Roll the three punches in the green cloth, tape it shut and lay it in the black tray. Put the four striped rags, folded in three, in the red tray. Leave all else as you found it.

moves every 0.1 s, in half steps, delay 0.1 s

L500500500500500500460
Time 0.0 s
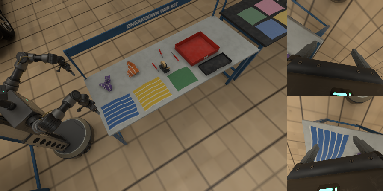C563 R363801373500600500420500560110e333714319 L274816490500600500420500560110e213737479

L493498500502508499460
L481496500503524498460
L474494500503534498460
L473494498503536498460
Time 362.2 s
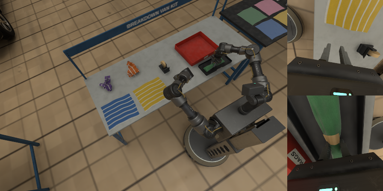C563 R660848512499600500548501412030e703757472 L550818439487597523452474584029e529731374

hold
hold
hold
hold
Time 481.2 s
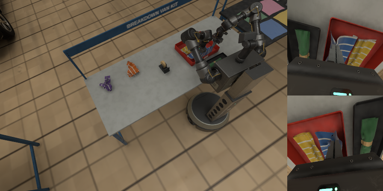C563 R663821557496600506552507415002e721730566 L617821529496600506447493585001e572724495

hold
R503500501
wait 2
R500500500
hold
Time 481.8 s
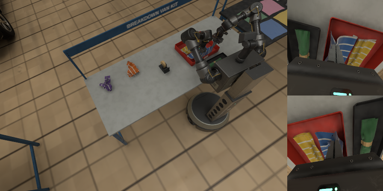C563 R663821557496600506553507415002e722730567 L617821529496600506447493585001e572724495

hold
hold
hold
hold
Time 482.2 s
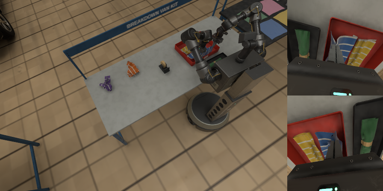C563 R663821558496600506552507415002e722730567 L617821529496600506447493585001e572724495

hold
hold
hold
hold
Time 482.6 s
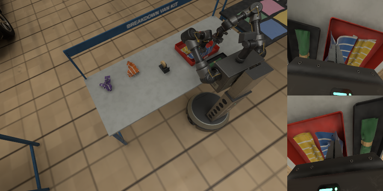C563 R663821557496600506552507415002e722730567 L617821529496600506447493585001e572724495

hold
R495492508503500501500 L494494506501502502500
R491482515504500502500 L491486515502502503500
R487474525507502503500 L485474524506500506500
R485468531508502505500 L482468531508500505500
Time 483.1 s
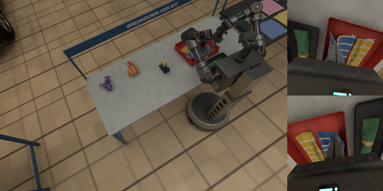C563 R662819559495600507553508415002e722729566 L616820531495600507448492585001e572723495

R482464535509500506500 L481464534508500505500
R482464535510500505500 L479466535509500506500
R483466532509500503500e497478485 L480466532509500506500e512478485
R481466534508500505500e497478485 L482464531508500505500e512478485
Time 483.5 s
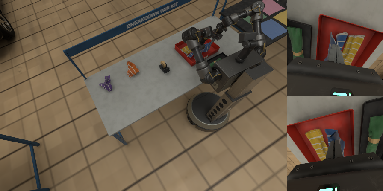C563 R658812566492599513552515416002e722726564 L612813537492599513449485584001e573719492

R481464534508500505500 L482464531508500505500
R483464532508500505500 L481464534508500505500
R483464532508500505500 L481464534508500505500
R483464532508500505500 L483464532508500505500
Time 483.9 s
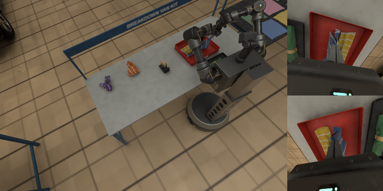C563 R654805573489598518551521417002e722722561 L608805544489598518449479583001e575715490

R485464531508500505500 L483464530506500506500
R485464531508500505500 L483464530506500506500
R486466530507500503500 L485466529508500505500
R487468528507500503500 L485468529507500503500
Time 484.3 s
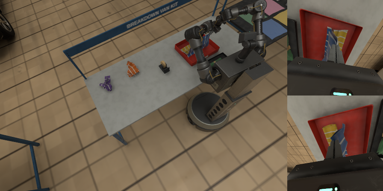C563 R651798579485596523550527418002e721720560 L604798551485596523450473582001e577713488

R486472526507500503500 L486472526505500504500
R486474523507500503500 L486474523505498504500
R490474521507500503500 L487474520505498504500
R490478518 L490478518504500502500
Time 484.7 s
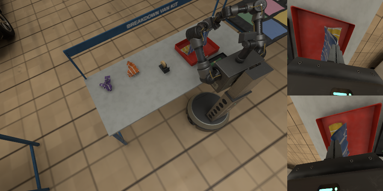C563 R648791585483595527550531419002e720718558 L601792556483595527450469581001e579711488

R493482514 L494484513
R495488510503500501500 L494490509503500501500e508492495
L496494505e507492496
L498496501501500502500e503498498
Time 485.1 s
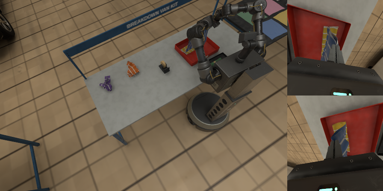C563 R646788588482594529550534420002e719717557 L599788559482594528451466580001e581710487

hold
hold
hold
hold
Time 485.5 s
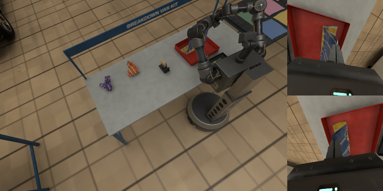C563 R646788588482594529550534420002e719717557 L599788560482594529451466580001e581710487

hold
hold
hold
hold
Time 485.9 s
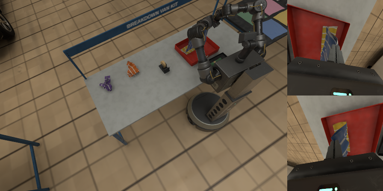C563 R646787588482594529550534420002e719717557 L599788560482594529451466580001e581710487

hold
hold
hold
hold
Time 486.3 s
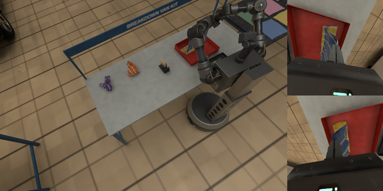C563 R646788588482594529550534420002e719717557 L599788560482594529451466580001e581710487

hold
hold
hold
hold
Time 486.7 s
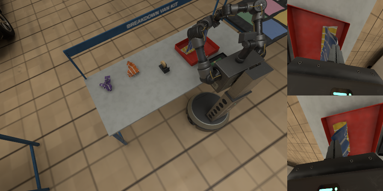C563 R646788588482594529550534420002e719717557 L599788560482594529451466580001e581710487

hold
R518522469497502499500 L519522466499500498500
R535544437494502499500e533504507 L536544434496500498500
R545556419493500497500e536506508 L544556417493500497500
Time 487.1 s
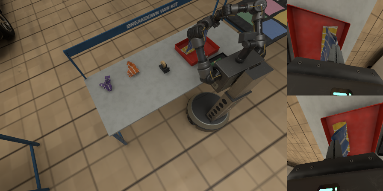C563 R647789586482594529549534420002e720717557 L601789558482594529451466580001e580710486

R545556419492500495500 L542558418492500495500
R540564429491500494500 L537566428490500495500
R530570443487500491500 L530570443487500491500e491522520
R525572453486500493500 L525572453486500493500
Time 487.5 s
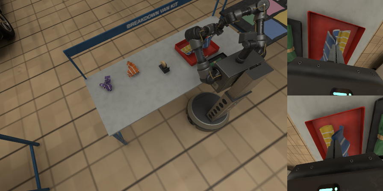C563 R656801570485596524550529418002e725720560 L609801541485596524450471581001e576712487

R523570459486500493500 L522568457486500493500
R521560465488500493500 L519558464488500493500
R517548470491500494500 L517548470491500494500
R512534478494500494500 L512536478492500495500
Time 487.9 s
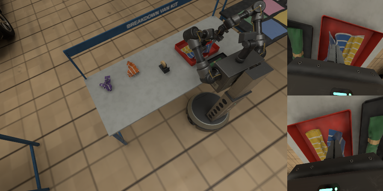C563 R661815561490598515551518416002e724726565 L614815533490598516448481584001e575718492

R509524485495500496500e493508504 L508524483493500497500
R505512492 L503512491
hold
hold
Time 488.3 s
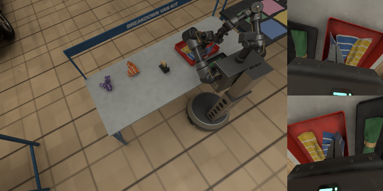C563 R663821558492599512551514415002e722729566 L616821529492599512448486584001e574722495

hold
hold
hold
hold
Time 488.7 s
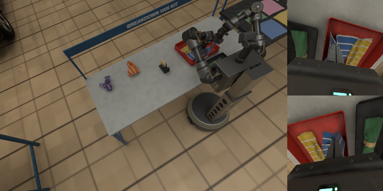C563 R662821558492599512551514415002e722729566 L616821529492599512448486584001e574722495

R502500499
hold
hold
hold
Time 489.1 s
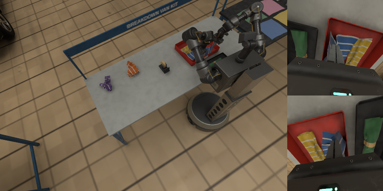C563 R663821558492599512551514415002e722729566 L616821529492599512448486584001e574722495

hold
hold
hold
hold
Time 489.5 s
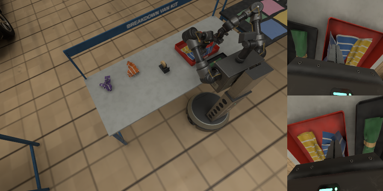C563 R663821558492599512551514415002e722729566 L616821529492599512448486584001e574722495

hold
hold
hold
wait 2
R497492507 L497490507502500499500
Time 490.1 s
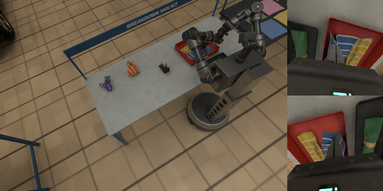C563 R663821558492599512551514415002e722729566 L616821529492599512448486584001e574722495

R493484514503498501500 L493480514503500501500
R490474521504498502500 L487470520504500502500
R487470525507498503500 L486464526507500503500
R487468528507500503500 L485462529507500503500
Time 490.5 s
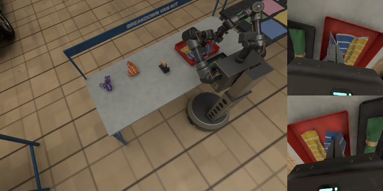C563 R661817561491599514552516416002e723728565 L614817532492599514448483584001e573720494

R487470528507502503500 L484464527505500504500e506478484
R486470526 L485466524505500504500e509478485
R487470525504500502500 L487466525505500504500
R488470522505500504500 L488468522504500502500
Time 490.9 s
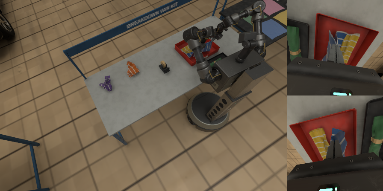C563 R658811567489598517551520417002e723725563 L611809538489598518449479583001e574716490

R489470524507500503500 L486466523504500502500
R488472522506500501500 L488468522504500502500
R490474521504500502500 L489472519504500502500
R494482513 L491480513
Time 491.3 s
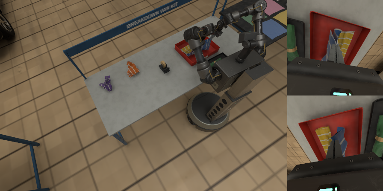C563 R655805571487597521551524417002e723722562 L609802543488597521449476583001e575714488

R499490506 L496490505501500502500
R503496493 L503496493
R507500486 L507500486
R510502482 L510502482
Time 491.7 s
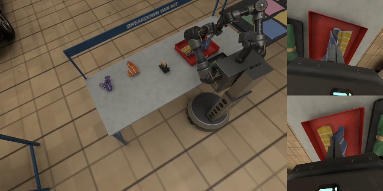C563 R655803572487597521551525418002e724721561 L609800543487597522449475582001e575712487

R511502484e506492494 L508502483
L505502490
R502500496
hold
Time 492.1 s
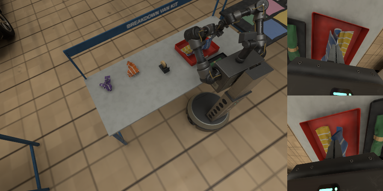C563 R657803569487597521551525418002e725720560 L610801540487597522449475582001e575712486

hold
hold
hold
hold
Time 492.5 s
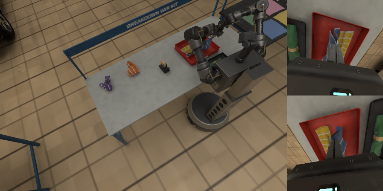C563 R657803569487597521551525418002e725720560 L610801541487597522449475582001e575712486

hold
hold
hold
hold
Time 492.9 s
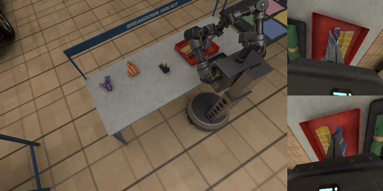C563 R657803569487597521551525418002e725720560 L610801541487597522449475582001e575712486

hold
R500500500502498499500 L501500494500498500500
R500502500502496499500 L505500490498496501500
R500504500500494500500 L507500486498492501500
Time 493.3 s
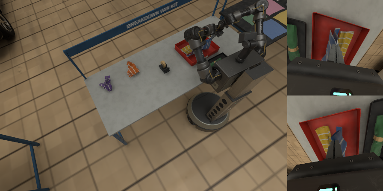C563 R657803569487597521552525418002e725720560 L610801540487597522449475582001e575712486

R502506499500492500500 L509502485498490501500
R504506495499494498500 L508506483
R505508490 L506510484499498498500
R506514484497500499500 L505514485498500497500
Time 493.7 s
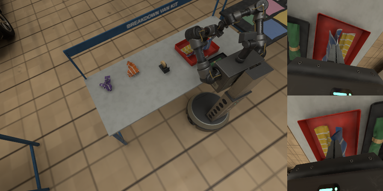C563 R657805568486597520555524420002e725721561 L612802537486597520445475580001e577711487

R508518483496502498500 L506520487496502498500e498504504
R511522484496504498500 L507524488494504499500
R512524482496504498500 L507526488494504499500
R511526481496504498500 L506526487496504498500
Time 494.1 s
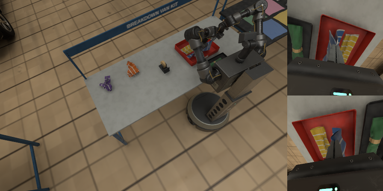C563 R659809565488598518554522419002e725722562 L614806534488598518446478581001e576713488

R510524482497504495500 L506524487496504498500
R510522482497504495500 L504522488496504498500
R510522482496504498500 L504522488496504498500
R511522481496504498500 L506522487496504498500
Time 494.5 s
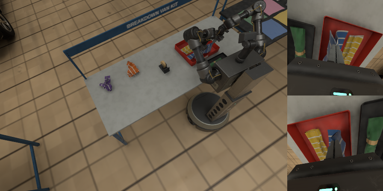C563 R661814561491598516552519417002e724725563 L615811532490598516448481583001e575716490

R512522482496504498500 L507522488496504498500
R511520484496504498500 L507522488496504498500
R510520482496504498500 L504520488496504498500
R507516486 L503516491
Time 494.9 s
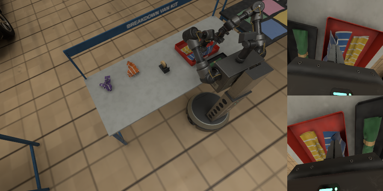C563 R663818557492599513550516415002e723727565 L616816529492599514450484585001e574719492

R505512490499502498500 L503512493497502499500
R504506495 L502506496
hold
hold
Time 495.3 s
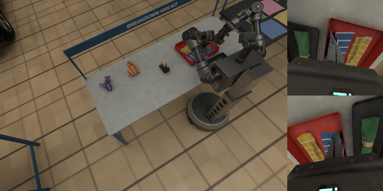C563 R664821555493599513549514414002e722728566 L617818528493599512451486586001e574720493

hold
hold
hold
hold
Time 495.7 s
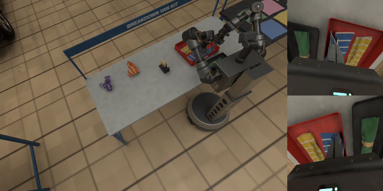C563 R664821555493599513549514414002e722728566 L617818528493599512451486586001e574720494

R498502501497502499500 L497502502498502497500
R498506504493502497500 L495506508495502496500
R497512509490502495500 L491512513492504495500
R494516513488504493500e490512507 L489516516490504495500
R492520517488504493500e485514507 L488522522487502494500
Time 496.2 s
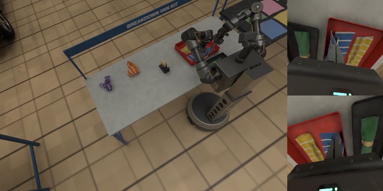C563 R664822556495600509548510413002e722730567 L616819530495599509452490587001e572722494

R489524516490502495500 L486526523487502494500
R489528519488502493500 L485530521488502493500
R488530522488502493500 L485532524488502493500e496526517
R487530520488502493500 L485532524490502495500
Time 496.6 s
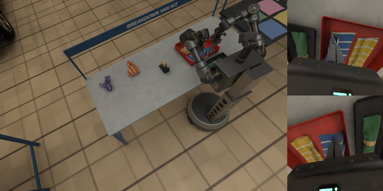C563 R662827560500600500547500412002e718734569 L613824534500600500453500588001e569728498

R487530520490502495500 L486532523490502495500
R487528520490502495500 L485528521490502495500
R489526519490502495500 L485528521487502494500
R489524519490502495500 L485526521487502494500
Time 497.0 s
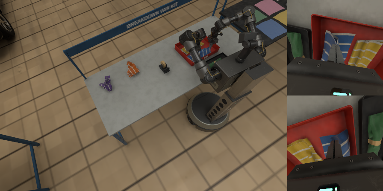C563 R659833564504600492545491411002e713740571 L610831539505600492455509589001e570734501

R490522518490502495500 L488526522490502495500
R490522518490502495500 L488524522490502495500
R489522516488502493500 L487524520490502495500
R489520516488502493500 L488522518490502495500
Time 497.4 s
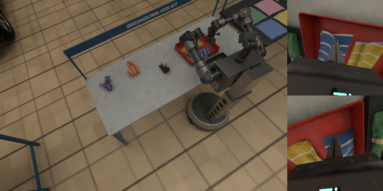C563 R656838568508598483543482412002e708745572 L607837544509598483457519588001e572740506

R491518515490502495500 L489522516490502495500
R491518513490500495500 L491522515488500496500
R493518512490500495500 L491520513488500496500
R493518512490500495500 L492518510488500496500
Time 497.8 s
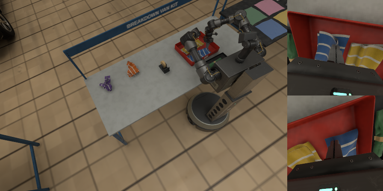C563 R654842571512596475541472413002e701749571 L605841548512596475459528587001e575746510

R494516509490500495500 L494518509490500495500
R494510506490500495500 L495514508492500495500
R498506504 L496510505493500497500
R499504503499500498500
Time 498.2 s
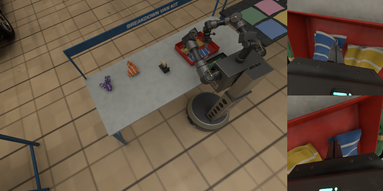C563 R653845573516593467540464416002e694754570 L604845550516593468460536584001e580751514

L500502500
hold
R500498500500500500500
hold
